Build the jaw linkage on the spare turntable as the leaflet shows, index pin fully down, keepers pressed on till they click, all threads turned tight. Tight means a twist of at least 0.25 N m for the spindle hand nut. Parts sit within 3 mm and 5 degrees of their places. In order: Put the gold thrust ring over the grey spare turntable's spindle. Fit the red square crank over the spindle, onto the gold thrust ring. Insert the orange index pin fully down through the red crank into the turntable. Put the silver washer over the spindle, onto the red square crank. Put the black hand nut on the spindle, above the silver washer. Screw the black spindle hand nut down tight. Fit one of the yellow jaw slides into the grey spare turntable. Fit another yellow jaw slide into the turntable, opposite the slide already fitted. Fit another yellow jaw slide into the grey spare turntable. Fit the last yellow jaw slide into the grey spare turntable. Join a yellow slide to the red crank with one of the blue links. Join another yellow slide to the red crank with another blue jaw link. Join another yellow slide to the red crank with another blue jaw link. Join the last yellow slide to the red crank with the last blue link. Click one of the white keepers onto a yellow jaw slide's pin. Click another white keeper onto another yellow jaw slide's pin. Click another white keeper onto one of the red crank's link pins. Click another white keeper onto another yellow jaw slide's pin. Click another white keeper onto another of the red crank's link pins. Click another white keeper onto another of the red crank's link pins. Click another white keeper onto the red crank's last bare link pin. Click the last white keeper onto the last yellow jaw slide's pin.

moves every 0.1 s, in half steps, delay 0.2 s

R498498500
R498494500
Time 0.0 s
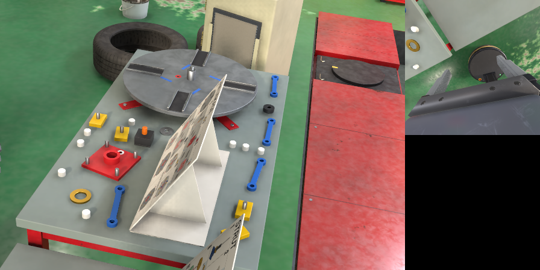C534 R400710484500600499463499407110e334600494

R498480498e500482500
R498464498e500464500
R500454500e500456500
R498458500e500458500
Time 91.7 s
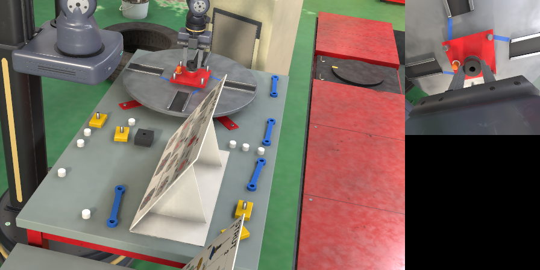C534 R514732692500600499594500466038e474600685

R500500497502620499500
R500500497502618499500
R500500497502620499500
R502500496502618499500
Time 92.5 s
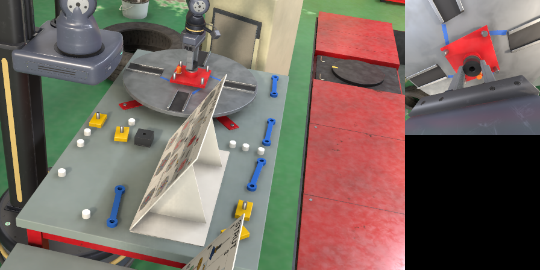C534 R513732693499600500448499415038e474600685

R501500494499618498500
R499500493500618500500
R499500493500620500500
R499500493499618498500
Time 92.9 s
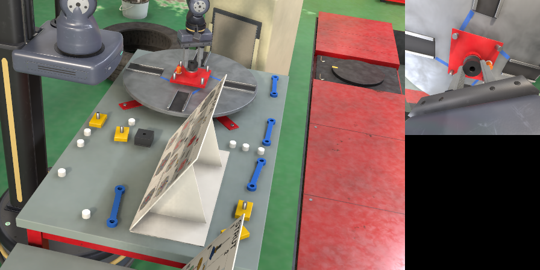C534 R514732693500600500401500487038e474600685

R498500491500618500500
R496500493500618500500
R496500493500612500500
R496500493498570501500
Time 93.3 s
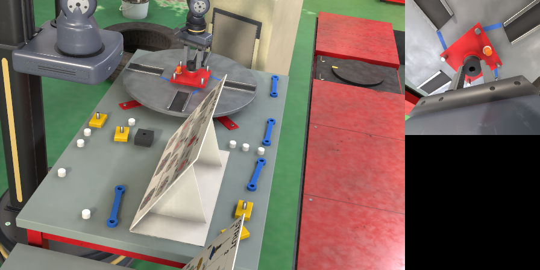C534 R514732693500600500427500568038e474600685

hold
hold
hold
R499498498500500500500
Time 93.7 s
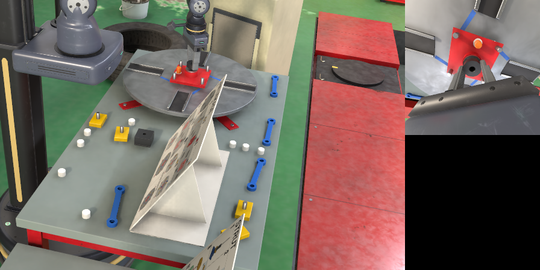C534 R514733692500600500461500592038e474600685

hold
hold
hold
R499498498500500500500
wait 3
R499498498500500500510
hold
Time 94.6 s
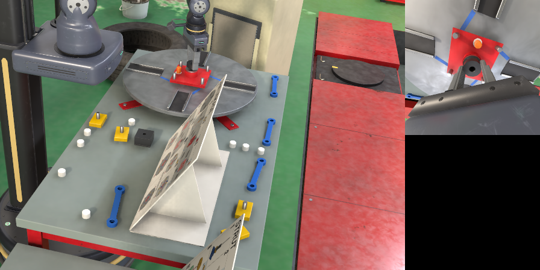C534 R514733692500600500462500592038e474600685

hold
hold
R499500498500488500500
R497500497500444500500
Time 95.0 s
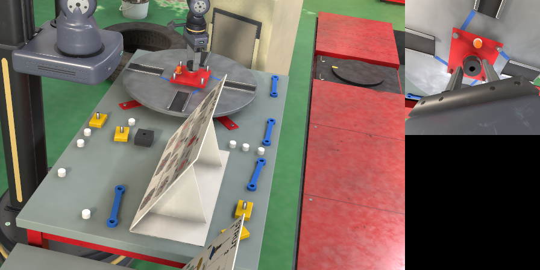C534 R514732692500600500462500592048e474600685

R496500495500402500500
R496500495500384500500
R497500497499382498500
R497498500499380498500
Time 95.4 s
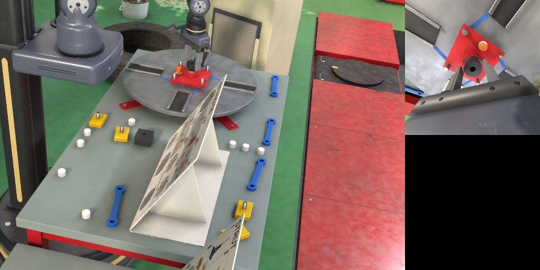C534 R514733692500600500423500564048e474600685

R497498500500380500500
R499498498500380500500
R499500498500382500500
R499500498500380500500
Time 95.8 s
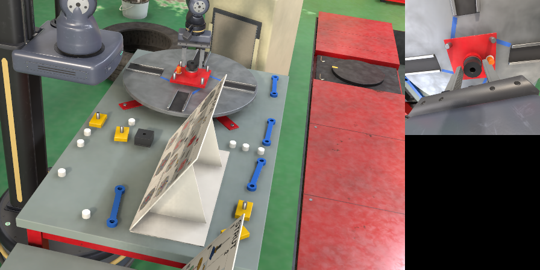C534 R514733692500600500402500480048e474600685

R499500498500380500500
R499498498500380500500
R499498498500382500500
R499498498500382500500
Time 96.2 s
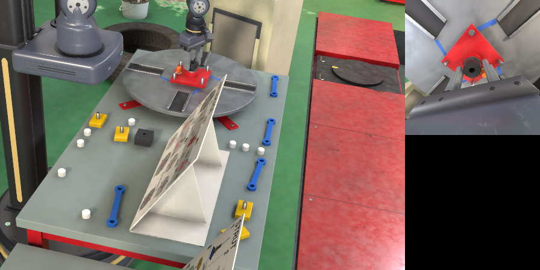C534 R514733692500600500454500411048e474600685

R499500498499384498500
R499500498499382498500
R497498500500382500500
R497498500500380500500
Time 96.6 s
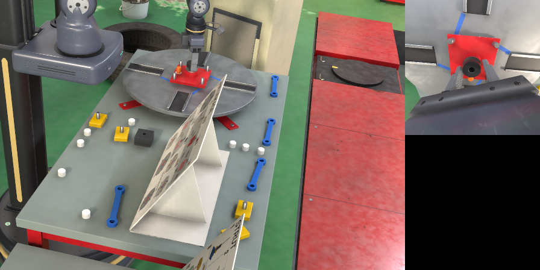C534 R514733692500600500549500413048e474600685

R499498498500382500500
R499500498499382498500
R499500498499380498500
R499498498500382500500
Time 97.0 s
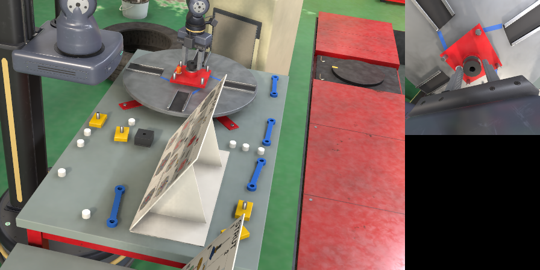C534 R514733692500600500596500472048e474600685

R499498498500382500500
R499500498500382500500
R497500500499382498500
R499498498499380498500
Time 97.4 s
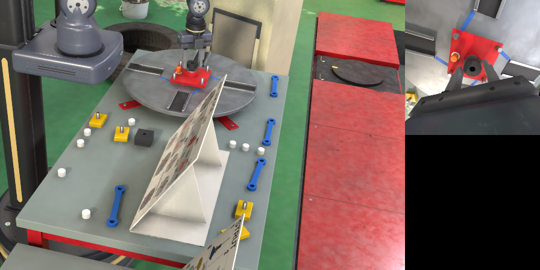C534 R514733692500600500582500557048e474600685

R499498498500390500460
R499498498500436500460
R499500498500480500460
R495500497500498500461
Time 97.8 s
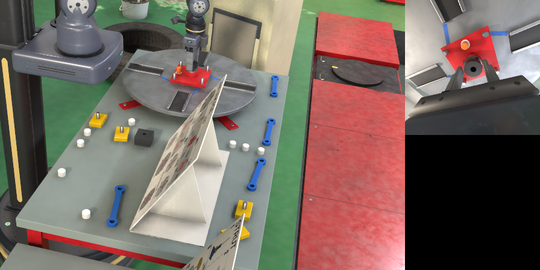C534 R514733692500600500516500599040e474600685

hold
hold
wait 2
R496500495500550500500
R496500495501600502500
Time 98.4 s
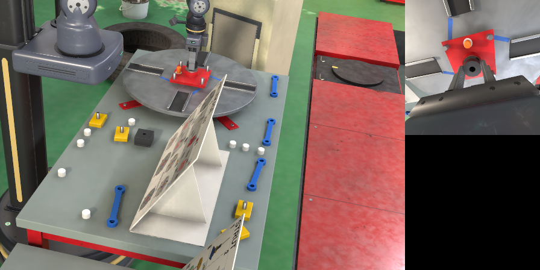C534 R514733692500600500512500599038e474600685

R495500497501618502500
R496500498500622500500
R496500498500620500500
R496500498500622500500
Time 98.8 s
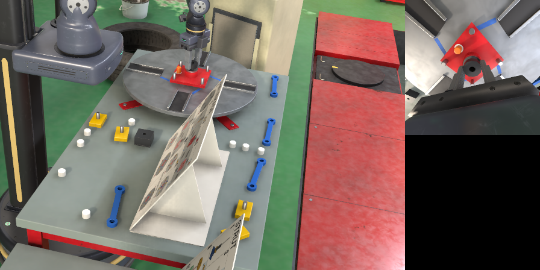C534 R514733692500600499579500561038e474600685

R497500497500620500500
R499500498500618500500
R499500498500618500500
R499500498502618499500
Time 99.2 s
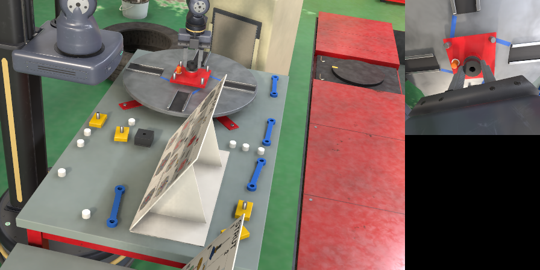C534 R514733692500600499597500477038e474600685

R499500498502620499500
R500500497500618500500
R500500497500618500500
R500500497502618499500
